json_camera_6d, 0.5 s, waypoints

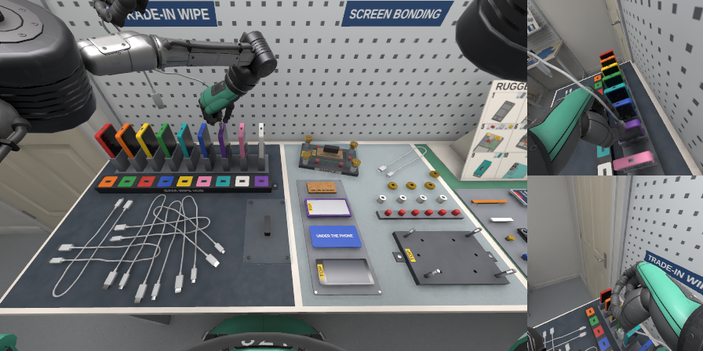R -246 -238 297, -58 69 43, -63 -71 30, 0, tips 17 40 107, 19 53 108, 6 45 65, -10 42 57, -22 41 52. L -127 -162 554, -7 44 89, 99 -7 11, 7, tips 15 -31 124, 15 -63 125, 6 -44 73, -10 -41 63, -21 -39 57. Base. Head 0 43. Camera 488, 0 -67 -74
{"right": {"position": [-0.246, -0.238, 0.297], "rotation": [-0.516, 0.093, -0.851, -0.631, -0.713, 0.305], "gripper": 0.000, "thumb": [0.017, 0.040, 0.107], "index": [0.019, 0.053, 0.108], "middle": [0.006, 0.045, 0.065], "ring": [-0.010, 0.042, 0.057], "little": [-0.022, 0.041, 0.052]}, "left": {"position": [-0.127, -0.162, 0.554], "rotation": [-0.108, -0.895, 0.432, 0.992, -0.066, 0.110], "gripper": 0.007, "thumb": [0.015, -0.031, 0.124], "index": [0.015, -0.063, 0.125], "middle": [0.006, -0.044, 0.073], "ring": [-0.010, -0.041, 0.063], "little": [-0.021, -0.039, 0.057]}, "base": [0.000, 0.000, 0.000], "head": [-0.001, 0.756]}

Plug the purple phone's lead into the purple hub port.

{"right": {"position": [-0.247, -0.238, 0.298], "rotation": [-0.516, 0.093, -0.851, -0.631, -0.713, 0.305], "gripper": 0.000, "thumb": [0.018, 0.045, 0.104], "index": [0.020, 0.048, 0.106], "middle": [0.006, 0.044, 0.065], "ring": [-0.011, 0.042, 0.058], "little": [-0.021, 0.041, 0.053]}, "left": {"position": [-0.127, -0.155, 0.547], "rotation": [-0.068, -0.897, 0.436, 0.996, -0.039, 0.075], "gripper": 0.015, "thumb": [0.015, -0.025, 0.124], "index": [0.015, -0.067, 0.125], "middle": [0.006, -0.044, 0.074], "ring": [-0.010, -0.040, 0.066], "little": [-0.021, -0.039, 0.060]}, "base": [0.000, 0.000, 0.000], "head": [0.000, 0.755]}
